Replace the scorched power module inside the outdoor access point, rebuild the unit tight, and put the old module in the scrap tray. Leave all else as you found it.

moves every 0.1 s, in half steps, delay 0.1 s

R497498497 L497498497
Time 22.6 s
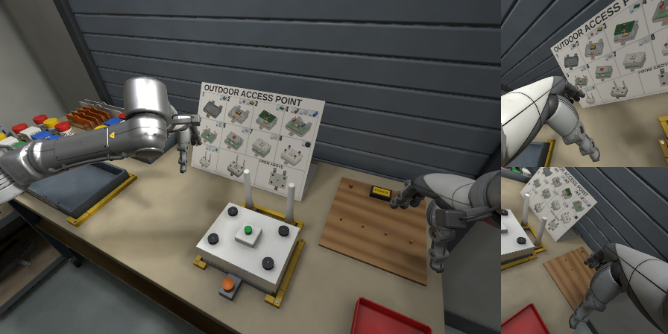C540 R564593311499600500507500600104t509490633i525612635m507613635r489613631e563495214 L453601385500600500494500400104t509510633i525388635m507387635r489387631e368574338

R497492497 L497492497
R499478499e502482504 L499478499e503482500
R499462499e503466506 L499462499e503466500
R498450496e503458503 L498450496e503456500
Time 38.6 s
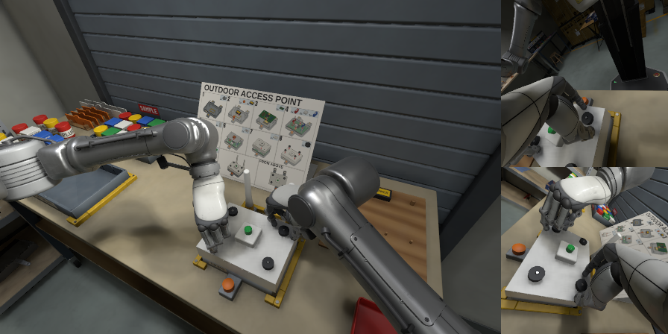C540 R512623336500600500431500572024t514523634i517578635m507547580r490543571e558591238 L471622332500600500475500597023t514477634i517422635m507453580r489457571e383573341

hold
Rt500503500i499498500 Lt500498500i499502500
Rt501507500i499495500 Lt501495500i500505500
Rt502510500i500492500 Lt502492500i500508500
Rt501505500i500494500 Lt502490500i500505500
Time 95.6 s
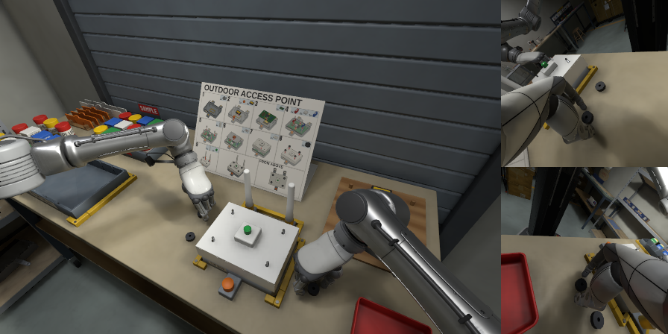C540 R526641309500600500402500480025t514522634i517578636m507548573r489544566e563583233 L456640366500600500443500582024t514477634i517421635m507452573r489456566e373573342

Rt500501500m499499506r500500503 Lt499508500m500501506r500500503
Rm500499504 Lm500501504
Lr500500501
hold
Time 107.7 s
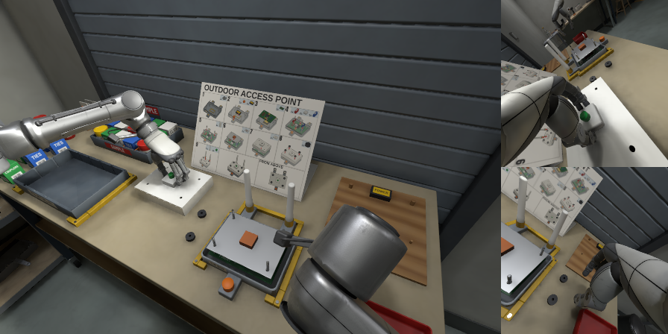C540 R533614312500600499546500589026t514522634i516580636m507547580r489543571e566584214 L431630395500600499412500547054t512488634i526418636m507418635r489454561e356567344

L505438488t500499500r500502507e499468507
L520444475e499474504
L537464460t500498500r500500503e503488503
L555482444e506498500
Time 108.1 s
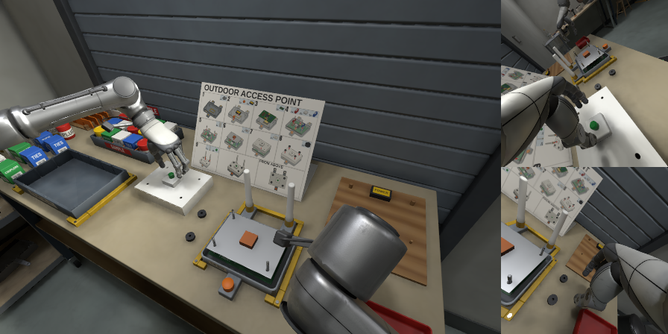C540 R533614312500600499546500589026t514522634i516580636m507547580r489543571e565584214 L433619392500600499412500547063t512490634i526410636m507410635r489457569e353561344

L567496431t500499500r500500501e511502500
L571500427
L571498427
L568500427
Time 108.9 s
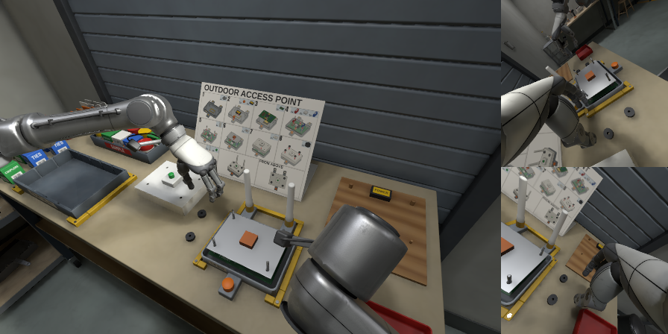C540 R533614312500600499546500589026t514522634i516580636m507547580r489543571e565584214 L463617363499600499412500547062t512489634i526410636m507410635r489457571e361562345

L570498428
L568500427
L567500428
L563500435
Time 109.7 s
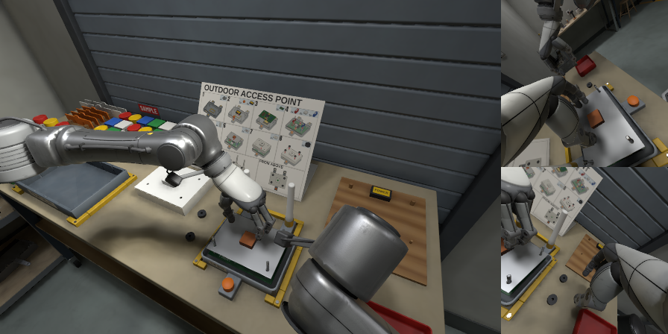C540 R533614312500600499546500589026t514522634i516580636m507547580r489543571e565584214 L491618336499600500412500547062t512489634i526410636m507410635r489457571e383563343

L498498496e506496500
hold
hold
hold
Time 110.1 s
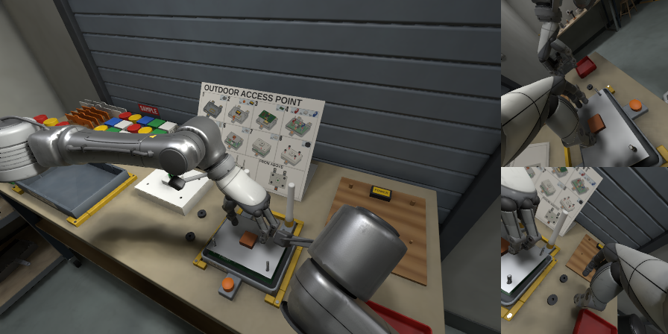C540 R533614312500600499546500589026t514522634i516580636m507547580r489543571e565584214 L492618334500600500412500547062t512489634i526410636m507410635r489457571e384563343

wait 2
L497508500t501497500i500502500m500504500
L497520500t501495500i500504500m500505500
L499532499m500505500
L499538499t501496500i500504500m500505500
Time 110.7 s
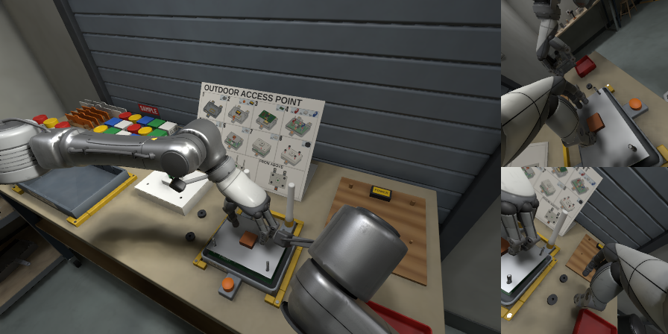C540 R533614312500600499546500589026t514522634i516580636m507547580r489543571e565584214 L492620334500600499412500547058t513486634i526411636m507413635r489457571e384564343

L499534499t501496500i500505500
L497524497t500499500i499501500m500501500
L497510497t500492499i499505499m500504499r500499499
Lt500499500i500502500m500501500r500500501
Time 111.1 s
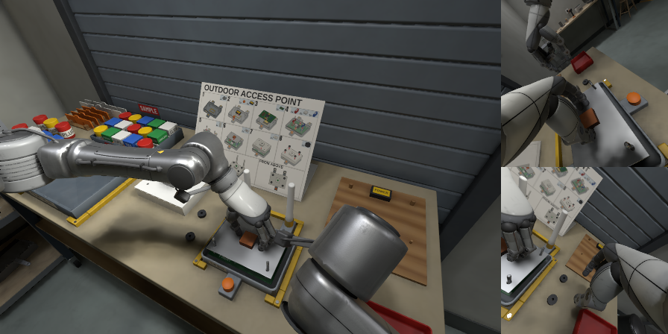C540 R533614312500600499546500589026t514522634i516580636m507547580r489543571e565584214 L492628334500600499412500547048t513482634i526416636m507418635r489457571e384569342

L497500500t500497500i500504500m500502500
Lt500502500i501500500m500498500r500500501
Lt500499500i500502500m500502500
Lt501496500i500505500m500505500
Lm500505500
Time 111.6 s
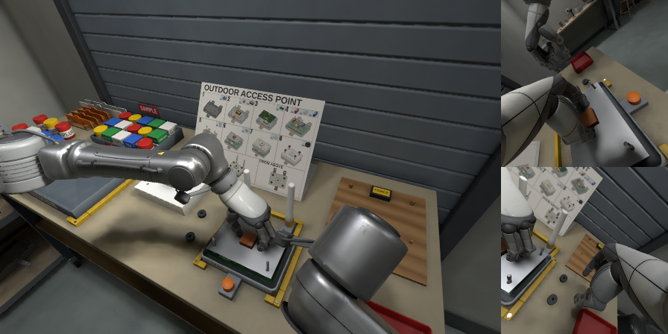C540 R533614312500600499546500589026t514522634i516580636m507547580r489543571e565584214 L492628334500600499412500547044t514479634i526418636m507419635r489457571e384569342

Lt501496500i500506500m500505500
Lt500501500i500506500m500505500
Li500507500m500505500
Li500507499m500505500
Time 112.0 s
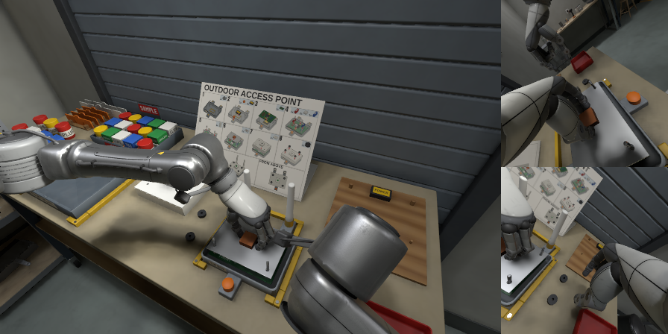C540 R533614312500600499546500589026t514522634i516580636m507547580r489543571e565584214 L492628334500600499412500547036t514477634i526424636m507426635r489457571e384569342

Li500507499m500505500
Li500506500m500502500
Lt500496500i499501500
Lt501487498i499504498m500505498r500500498
Lt502480496i498508497m499509496r500500497
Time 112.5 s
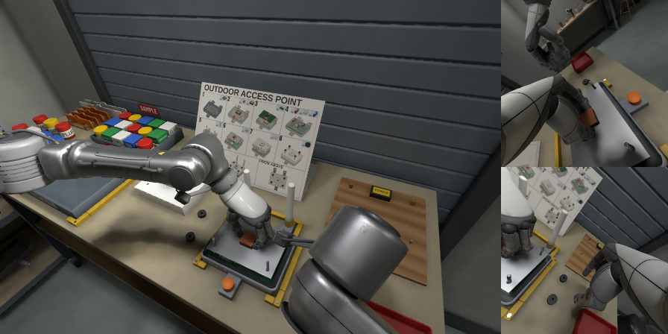C540 R533614312500600500546500589026t514522634i516580636m507547580r489543571e565584214 L492628334500600500412500547032t514479634i526431636m507430636r489457571e384569342

L496498499t502478495i498510497m499510496r500500497
L497492497t502478495i498512497m499512496r500500497
L499482499t501479495r500500497
L499466499t501479495r500500497
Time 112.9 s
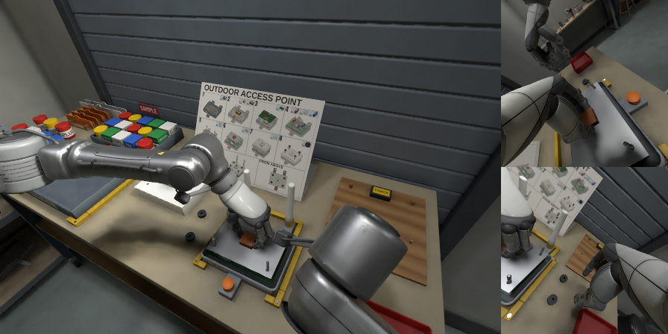C540 R533614312500600499546500589026t514522634i516580636m507547580r489543571e565584214 L492628334500600500412500548029t514475634i525430635m506431635r489457568e384569342

L496452499t501479494r500500497
L494444497t501479494r500499497
L489444500t501479495r500499497e496468507
L473458508t501479495r500499497e479476508
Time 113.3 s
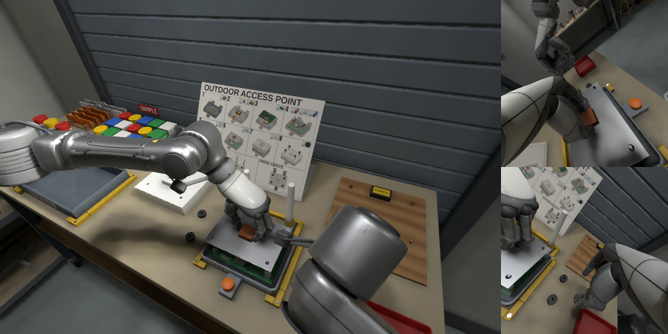C540 R533614312500600499546500589026t514522634i516580636m507547580r489543571e565584214 L492619334500600500412500547028t514476634i525431636m506431636r489456564e384564343

L454478514t501479495m500511495r500499498e462486508
L432490524t501478494e441494508
L416496531t500478494r500498499e424498506
L408498532t500478495e421500503
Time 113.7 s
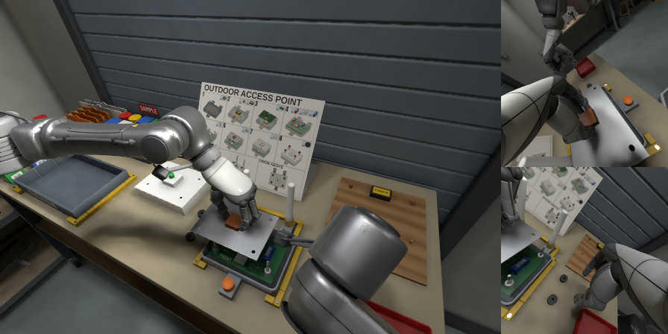C540 R533614312500600500546500589026t514522634i516580636m507547580r489543571e565584214 L483613338500600500412500547028t514476634i525431635m507431635r489455561e374560345

L408498532t500478495e419500499
L406498530t500478495i499510497e422498496
L406498530t500478495e425494493
L405500526t500478495e423496489
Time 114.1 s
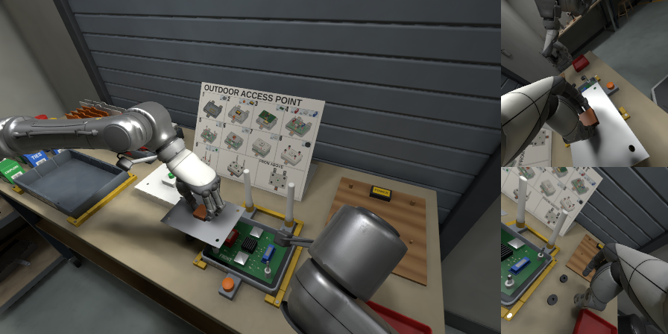C540 R533614312500600500546500589026t514522634i516580636m507547580r489543571e565584214 L463613345501600500412500547028t514476634i525431635m507432635r489453560e356559345

L405498523t500478495e422494484
L405498520t500478494e424492482
L403498519t500478494e427490479
L403502516t500478494e430492476
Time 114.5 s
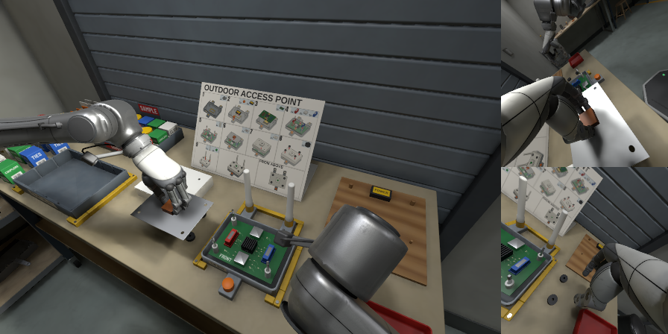C540 R533614312500600500546500589026t514522634i516580636m507547580r489543571e565584214 L443613351500600500412500547028t514476634i526432635m507432635r489453560e338558342

L409510516t500478495e437498474
L424528514t500478495e451510476
L442548512t499478495e470518483
L466564507t499478494e490528490
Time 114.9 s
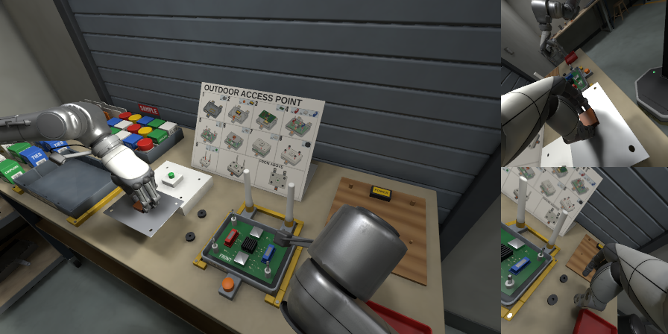C540 R533614312500600500546500589026t514522634i516580636m507547580r489543571e565584214 L424616354501600500412501547028t514476634i526431635m507432635r489453560e323557336

L486570501t499478494e500534494
L496570499500500500500t499478494e510538498
L499566499t499478495
L499548499t499478495
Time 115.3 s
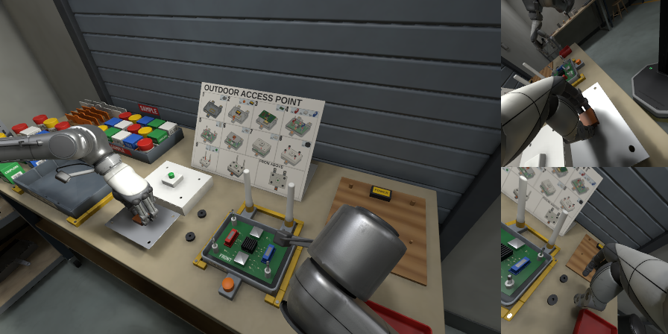C540 R533614312500600499546500589026t514522634i516580636m507547580r489543571e565584214 L419631356500600499412501547028t514476634i526431635m507431635r489453560e321564334

L500530497t499478494
L498518496t499478494
L497512497t499478494
L499504499t499478494
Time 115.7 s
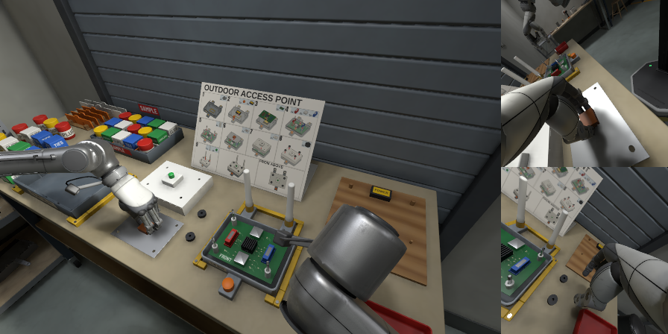C540 R533614312500600499546500589026t514522634i516580636m507547580r489543571e565584214 L419640356500600499412501548028t514476634i526431635m507431635r489453560e322569333

Lt499478495
Lt499478495
Lt499478495
L499502499t499483496i499507498m499508497
L497502500t499494499i500502499m500503499
L494500500t500501500i500499500m500499500
L494500500
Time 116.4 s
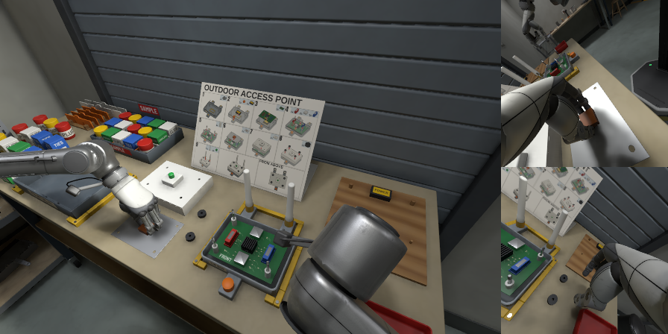C540 R533614312500600499546500589026t514522634i516580636m507547580r489543571e565584214 L419641356500600500412500547029t514477634i526431635m507431635r489453560e322569333

Lt500501500i500499500m500499500
Lt500501500
L499498499t500503500i500497500m500497500
L497488497t499506500i500491500m500491500r500501503
L497472497t499507500i500489500m500487500r500501506
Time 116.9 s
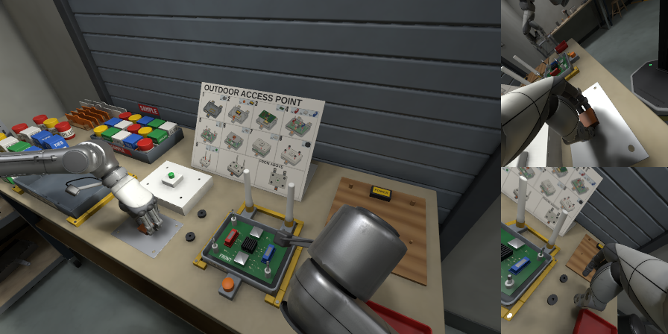C540 R533614312500600499546500589026t514522634i516580636m507547580r489543571e565584214 L419640356500600499412500547034t514479634i526429635m507429635r489453560e322569333

L499444499t500502500i500492500m500492500r500501506
L501422499t500499500i500497500r500501506
L506414497t501497500r500502505e502454510
L515418492t501497500r500502504
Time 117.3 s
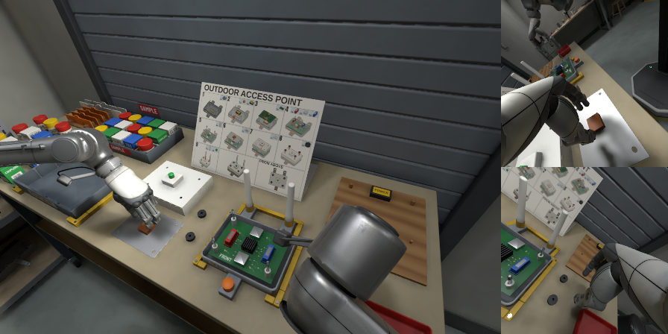C540 R533614312500600499546500589026t514522634i516580636m507547580r489543571e565584214 L419630356500600500412500547049t513483634i526418636m507418636r489455567e320564333

L541442486
L566470479
L587488474
L598496471
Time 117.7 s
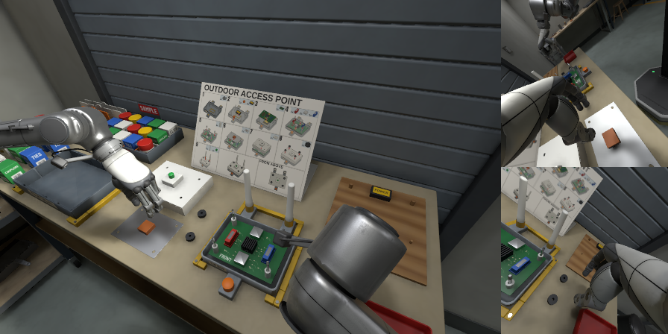C540 R533614312500600499546500589026t514522634i516580636m507547580r489543571e565584214 L427617353500600500412500547046t513480634i526418636m507418635r489457571e325558337

L601498468e582510527
L599498467e587508524
L601498468e591512519
L601500468e593512515
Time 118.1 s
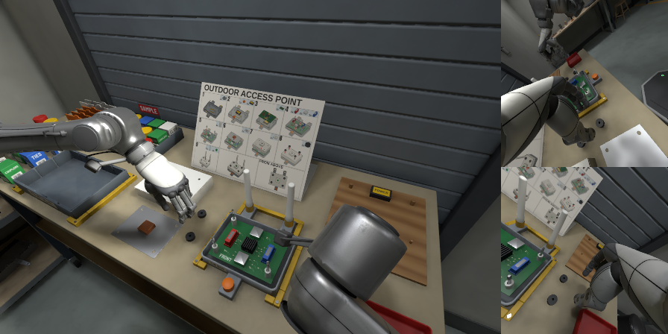C540 R533614312500600499546500589026t514522634i516580636m507547580r489543571e565584214 L449617347500600499412500547046t514480634i526418636m507418635r489457571e343560343

L599500470e594508511
L601498468
L598498468
L595500468
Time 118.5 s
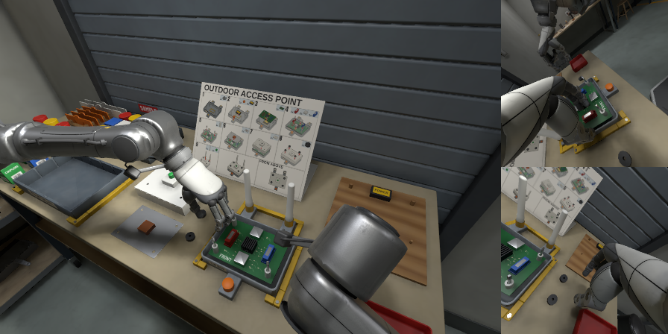C540 R533614312500600499546500589026t514522634i516580636m507547580r489543571e565584214 L471617340499600499412500547046t514480634i526418636m507418635r489457571e364562345

L581504474
L566510479
L538518489
L514522494
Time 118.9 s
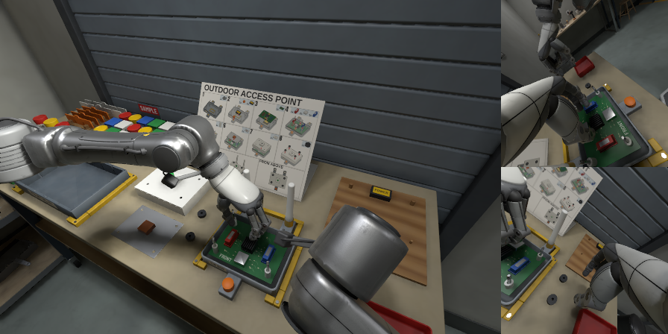C540 R534614312500600499546500589026t514522634i516580636m507547580r489543571e565584214 L490618335499600499412500547046t514480634i526418636m507418635r489457571e382564343

L499514499
L496504499
L497500497501500499500
hold
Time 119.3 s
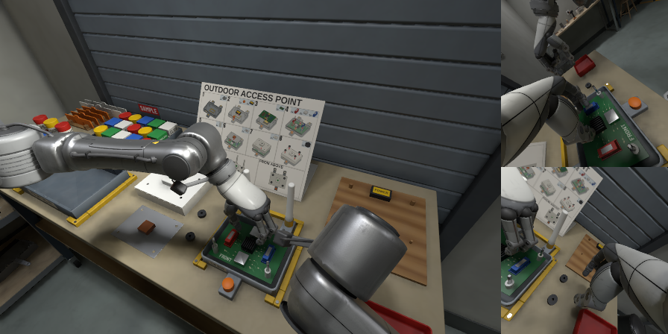C540 R533614312500600499546500589026t514522634i516580636m507547580r489543571e565584214 L492622334500600499412500547046t514480634i526418636m507418635r489457571e384566342

L499498499
hold
hold
hold
L496508499t500497500i500504500m500504500
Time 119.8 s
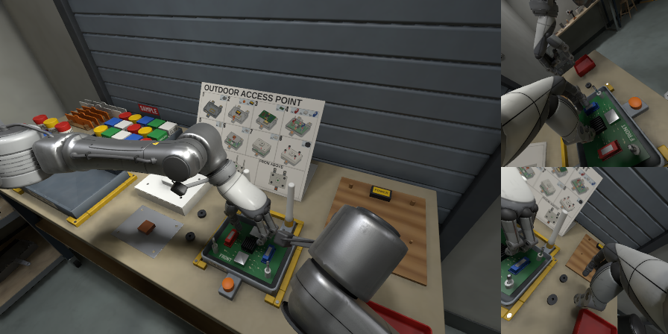C540 R533614312500600499546500589026t514522634i516580636m507547580r489543571e565584214 L492622334500600500412500547046t514480634i526418636m507418635r489457571e384566342

L496522499t501496500i500505500m500505500
L497536500t501496500e507514496
L497542500501498501500t500495499i499503499m500502499e508516494
L497536500t500501500i500501500m500501500
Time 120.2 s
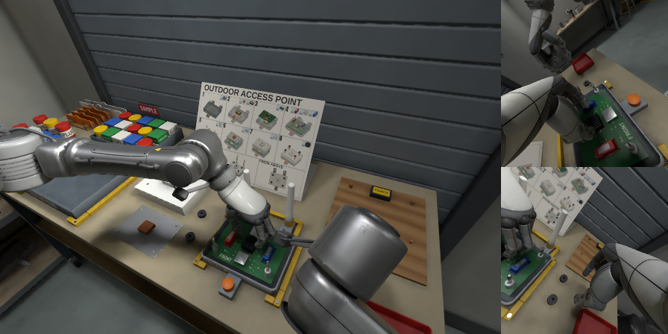C540 R533614312500600499546500589026t514522634i516580636m507547580r489543571e565584214 L492627334500600500412500547038t514477634i526423636m507422635r489457571e384568342

L496526499t500499500i500501500m500502500
L497512497t500492499i500504500m500505499r500500498
Lt500499500i499500500m500501500r500500501
Li500498500m500498500r500500501
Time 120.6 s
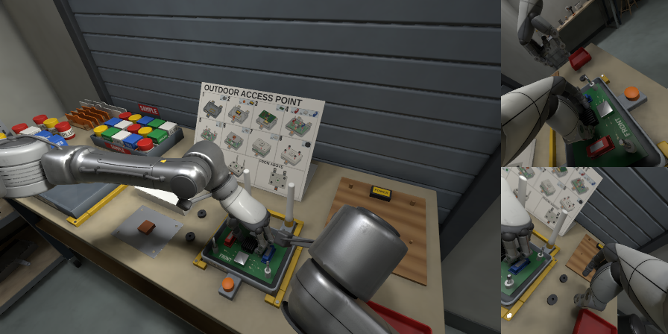C540 R533614312500600499546500589026t514522634i516580636m507547580r489543571e565584214 L492633334500600500412500547033t515474634i526425635m507425635r489457571e384571341

Lt499504501
Lt500500501i500502500m500501500
Lt501496500i500505500m500504500
Lt501494500
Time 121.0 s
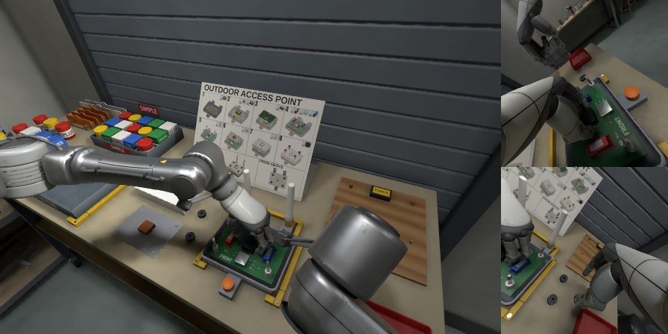C540 R533614312500600499546500589026t514522634i516580636m507547580r489543571e565584214 L492633334500600500412500547035t514475634i526424635m507425635r489457572e384571341

Lt501494500i500505500m500504500
Lt500500499i500505500m500504500
Lt500498499i500501500m499500500
Lt501490498i499503499m499503499r500500499
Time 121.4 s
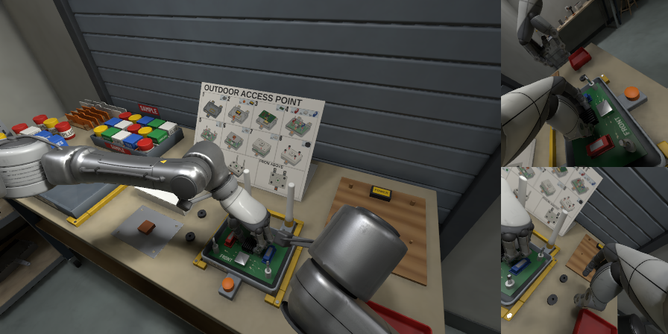C540 R533614312500600499546500589026t514522634i516580636m507547580r489543571e565584214 L492633334500600500412500547027t515473634i526430636m507429635r489457572e384571341

Lt502480496i499506498m500505498r500500497
Lt502476493i499509497m500509496
L496492499t502478493i499510497r500500497
L497486497t502478493i499511497m499510496r500500497
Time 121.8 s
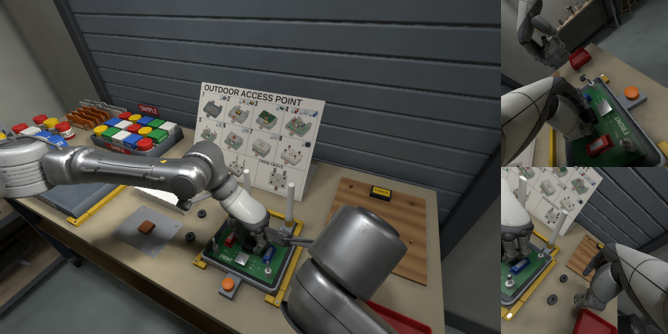C540 R533614312500600499546500589026t514522634i516580636m507547580r489543571e565584214 L492633334500600500412500547025t515470634i526429635m507429635r489457569e384571341

L497474497t502479494r500500497
L496466499t502478494r500500497
L497458500t502478494r500499497
L499454499t502478494r500499497
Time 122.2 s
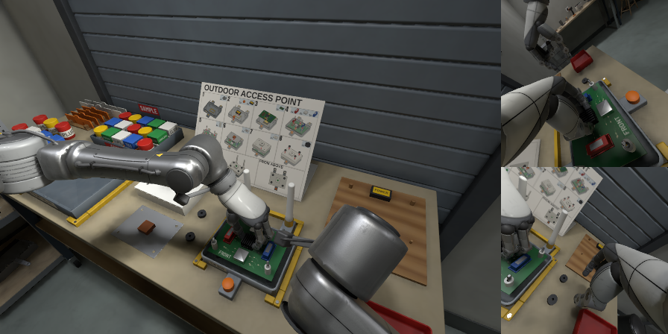C540 R533614312500600499546500589026t514522634i516580636m507547580r489543571e565584214 L492627334500600500411500547024t515470634i526429635m506429635r489457565e384569342

L497450497t502478493r500499497
L497452497t501478493r500499497
L496452499t501478493
L493456502t501479493r500499499
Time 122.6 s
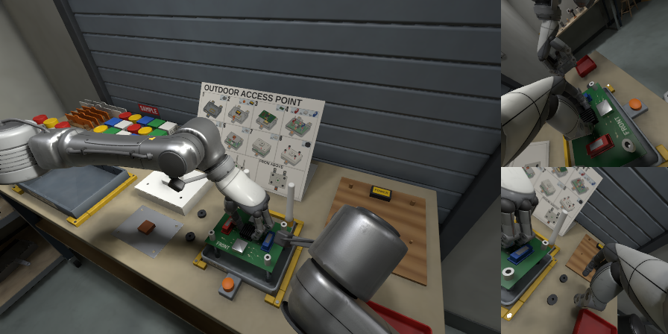C540 R533614312500600499546500589026t514522634i516580636m507547580r489543571e565584214 L492617334500600500412500547024t515470634i526429635m506429635r489455561e383564343

L481466509t501479493r500498499
L467478515t501479493
L453490522t501479493e461488507
L440496529t501479493
